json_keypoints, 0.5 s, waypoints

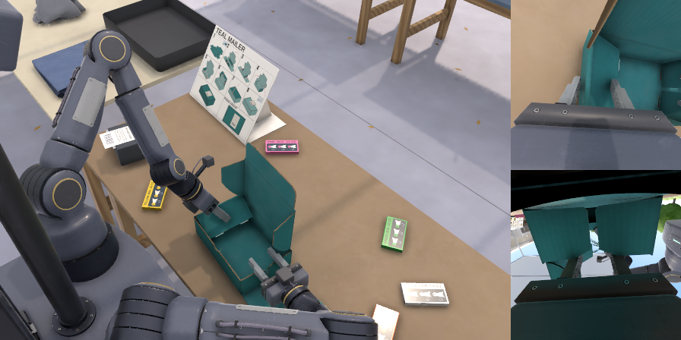R 407 -103 79, 10 99 -6, -99 10 0, 47. L 423 97 65, 47 -26 -84, -10 -96 25, 52. Base. Camera -48 -623 1098, 45 54 -71, 77 -64 0
{"right": {"points": [394.8, -221.9, 86.4, 440.8, -106.3, 79.5, 373.9, -99.2, 79.4]}, "left": {"points": [366.3, 128.5, 165.7, 419.0, 61.8, 73.5, 426.4, 131.6, 55.7]}, "base": [0.0, 0.0, 0.000]}

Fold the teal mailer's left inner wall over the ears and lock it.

{"right": {"points": [393.9, -223.3, 78.5, 440.7, -107.9, 69.9, 372.2, -100.7, 69.9]}, "left": {"points": [362.0, 106.9, 134.3, 419.9, 72.0, 30.7, 426.5, 131.9, 31.8]}, "base": [0.1, -0.1, 0.000]}
